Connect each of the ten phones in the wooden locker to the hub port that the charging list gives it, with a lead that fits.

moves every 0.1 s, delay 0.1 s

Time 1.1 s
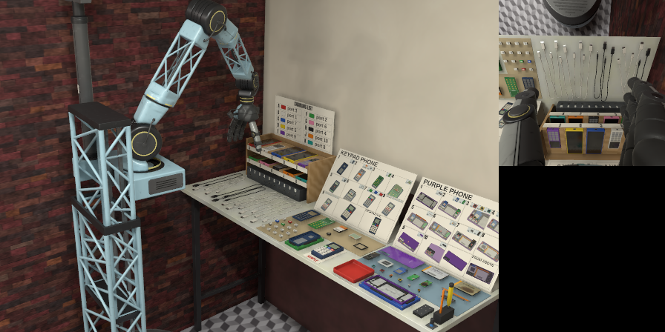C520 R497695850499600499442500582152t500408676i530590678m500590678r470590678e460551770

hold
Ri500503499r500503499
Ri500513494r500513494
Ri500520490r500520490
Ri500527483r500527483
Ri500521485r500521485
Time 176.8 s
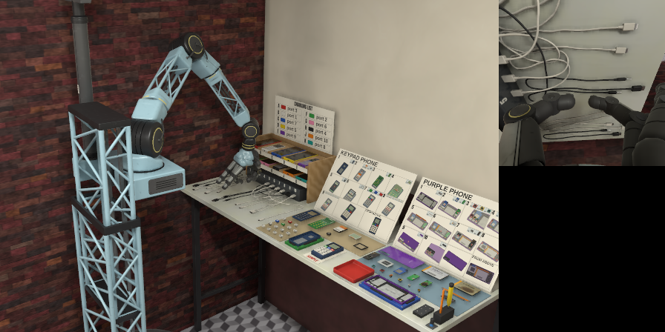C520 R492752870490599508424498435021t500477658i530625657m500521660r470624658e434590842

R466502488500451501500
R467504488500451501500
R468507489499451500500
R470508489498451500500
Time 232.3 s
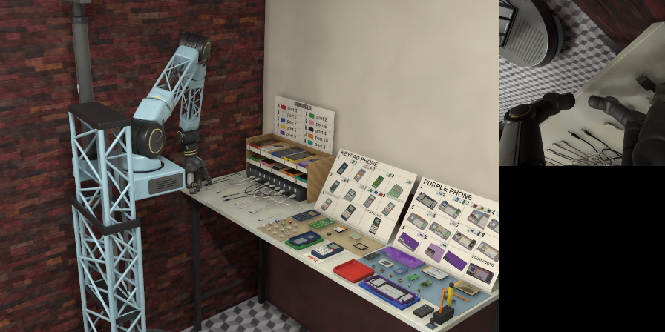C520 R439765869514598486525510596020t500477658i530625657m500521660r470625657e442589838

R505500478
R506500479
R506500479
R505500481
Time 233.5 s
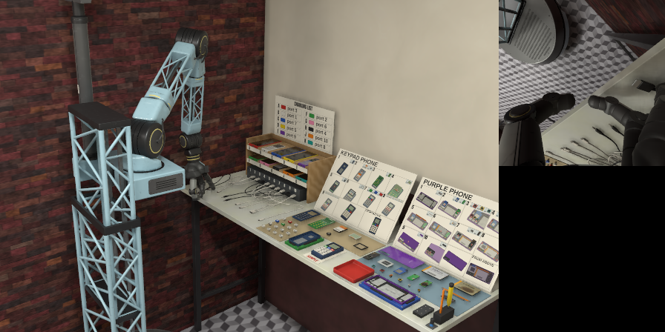C520 R444765853514598486525510596020t500477658i530625656m500521660r470625657e440584836

hold
R499495501
R499490502500501500500
R500487505501510500500
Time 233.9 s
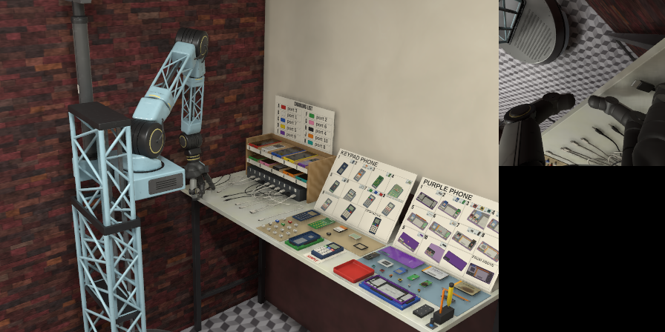C520 R443764853514598486525510596020t500477658i530625657m500521660r470625657e440584835

R501488507502521499500
R503488516504533498500e507495493
R503488524504541498500e506497495
R504488531504546498500e505500498
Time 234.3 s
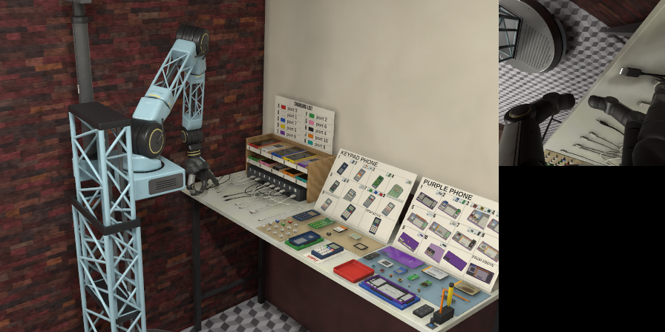C520 R444759857512598485555506583020t500477658i530624657m500521660r470625657e442580832

R504491533503547498500e500504503
R503494535502546497500e498507507
R503497535502546497500e495510510
R503499534501546496500e492511512
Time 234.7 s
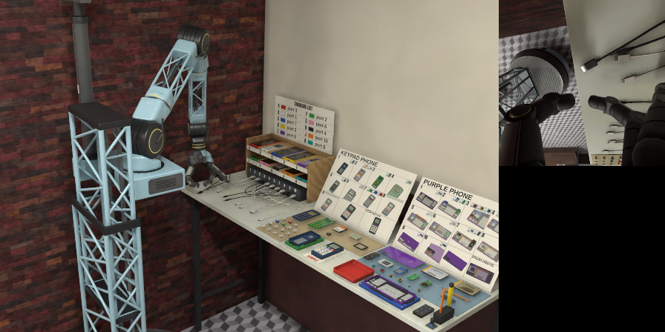C520 R445755871505598483595501533020t500477658i530624657m500521660r470625657e441583834

R503501532501546496500
R501504526500542496500
R500507519500536497500
R498510509500528497500
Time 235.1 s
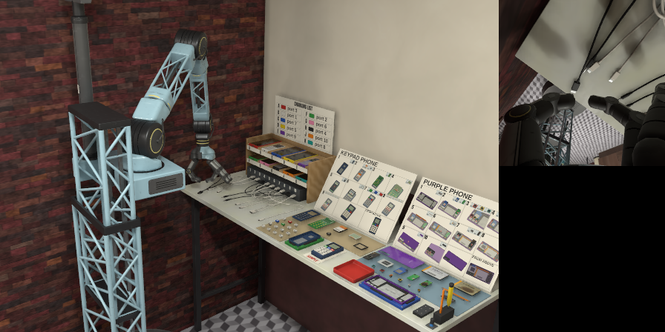C520 R446756882500598481596495472020t500477658i530624657m500521660r470625657e437588840

R498511503500521498500
R496510497500511499500
R498507496
R499504496
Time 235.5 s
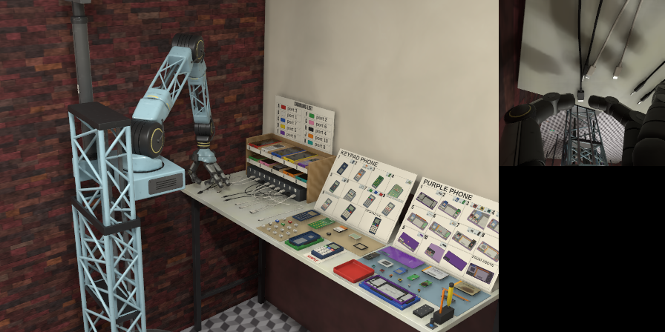C520 R445760884498598481585492449020t500477658i530624657m500521660r470625657e435591842

R499503496500500500500
hold
R499501499
hold
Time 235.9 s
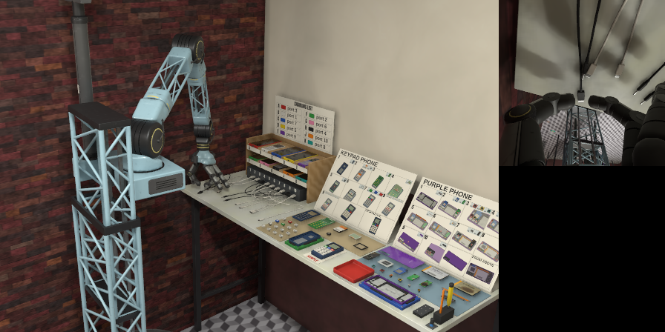C520 R445761882498598481585492448020t500477658i530624657m500521660r470625657e435591842

hold
hold
R500507497500497500500
R499513495500495500500
R498515495500495500500
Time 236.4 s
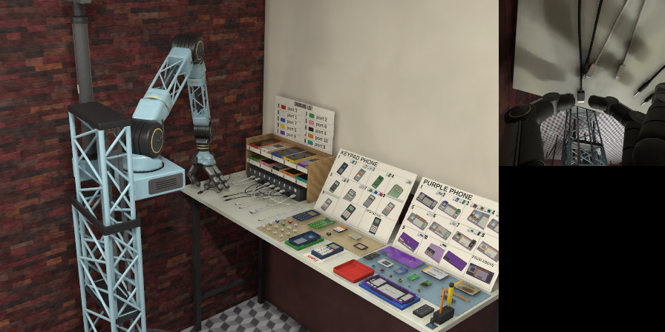C520 R444763882498598481587492451020t500477658i530624657m500521660r470625657e435591843

R499512497
R500507498
R500504500t500502500m500498500
R500502500t500505500m500495500
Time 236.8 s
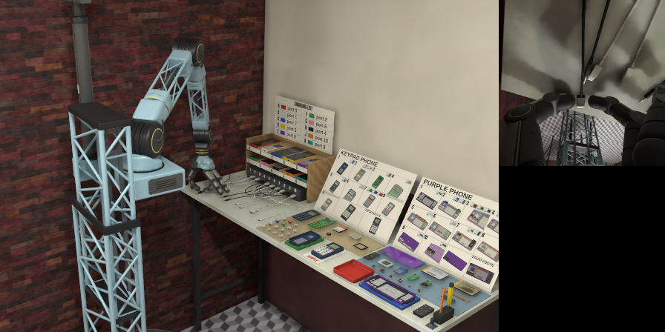C520 R444767881499598481588492453020t500477658i530624657m500520660r470625657e435595845

hold
Rt500504500m500495500
Rt500504500m500495500
Rm500495500
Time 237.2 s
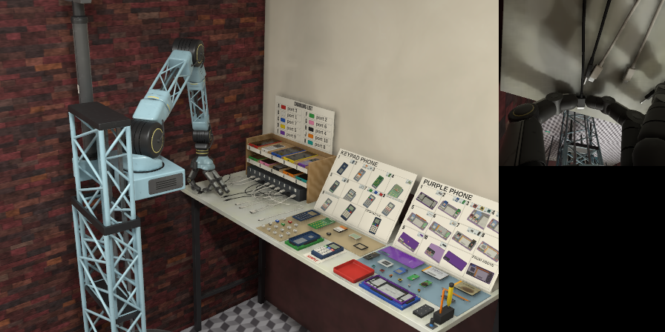C520 R444768881499598481588492453009t500482658i530624657m500515661r470625657e435595845

Rt500499499m500499499
Rt500501498i500498501m500495497r500497502
R500500500i500496503r500494505
Rt500503498i500494505m500495498r500494505
Ri500495504r500495504
Rt500504499i500494505m500494498r500494505
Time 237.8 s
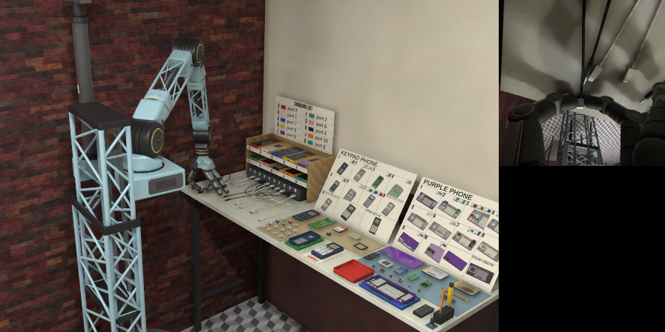C520 R444768881499598481588492453008t500482657i530619661m500513660r470619662e435595845

Rt500504498i500493505m500494497r500494505
Rt500505498i500493505m500493497r500493505
Rt500506498i500494504m500492496
Rt500506497i500495503m500491495
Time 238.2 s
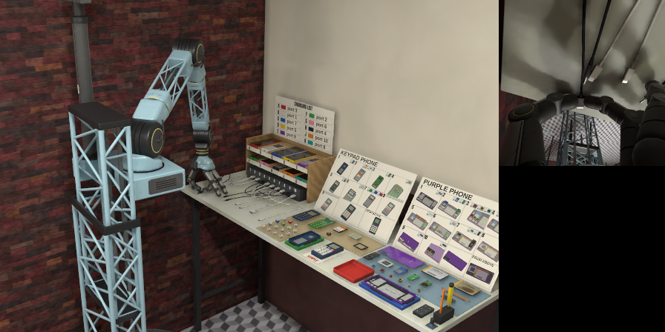C520 R444768881499598481588492453007t500482658i530613666m500513660r470613667e435595845

Rt500507497i500495503m500490495r500496503
R500499500i500495503m500489494r500495503
R500496500t500507496i500495503m500488494
R500494499t500508495i500494504m500487493
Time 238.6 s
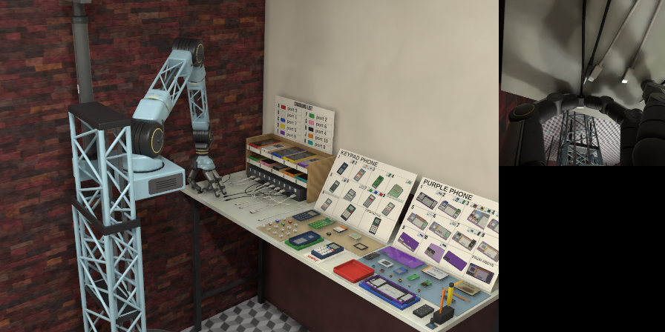C520 R444767881499598481588492453007t500482658i530607670m500513660r470605671e435594845

R501486500501494501500t500509495i500494503m500486493r500496502e507489491
R503476502502484502500i500495503m500486492r500495502
R508467506504471504500t500510495i500496502m500485492r500494503
R513466509505459506500t500510494i500496502m500484491r500495502
